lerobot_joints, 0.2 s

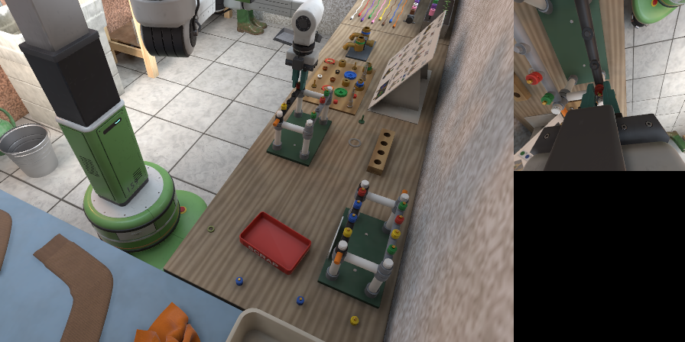R joints -112 83 94 108 -82 -89 93, 558 347 173, 0 0 -100, -100 0 0, 17. Torso joints 506. Base. Camera 864 -631 837, -29 61 -74, 90 43 1
{"j1.pos": -111.7, "j2.pos": 83.0, "j3.pos": 93.7, "j4.pos": 108.1, "j5.pos": -82.2, "j6.pos": -88.9, "j7.pos": 93.4, "grip.pos": 18, "t1.pos": 505.8, "forward.pos": 0.0, "left.pos": 0.0, "turn_left.pos": 0.0}

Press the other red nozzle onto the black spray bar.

{"j1.pos": -111.7, "j2.pos": 83.0, "j3.pos": 93.7, "j4.pos": 108.1, "j5.pos": -82.2, "j6.pos": -88.9, "j7.pos": 93.4, "grip.pos": 41, "t1.pos": 505.8, "forward.pos": 0.0, "left.pos": -0.1, "turn_left.pos": 0.0}
